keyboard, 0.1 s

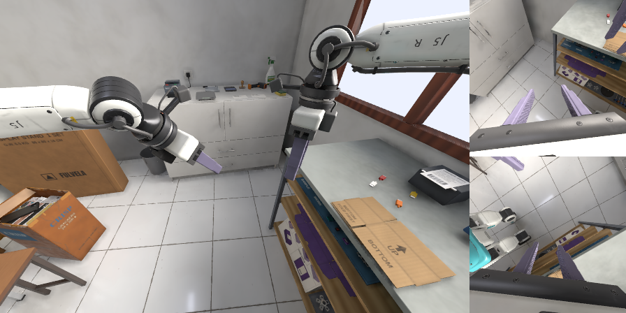R 156 278 306, -4 100 -6, 54 7 84, 50. L -80 294 347, 36 82 45, 79 0 -62, 70. Base. Head -7 38. Camera 479, 0 61 79, 100 0 0

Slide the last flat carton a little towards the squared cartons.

B 0 0 -2.4
